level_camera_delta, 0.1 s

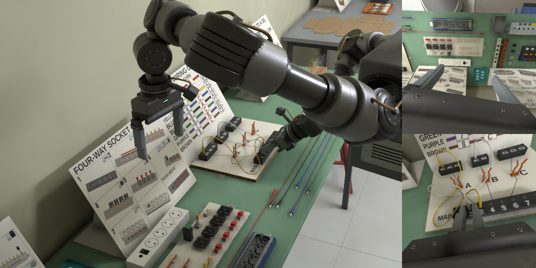R 179 942 1551, -69 64 34, 45 0 90, 15. L -116 568 983, 0 100 0, -62 0 -78, 110. Base. Camera 998, -2 49 87, 100 5 0

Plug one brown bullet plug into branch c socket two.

R508487496500500500500 L500500500 B500500500
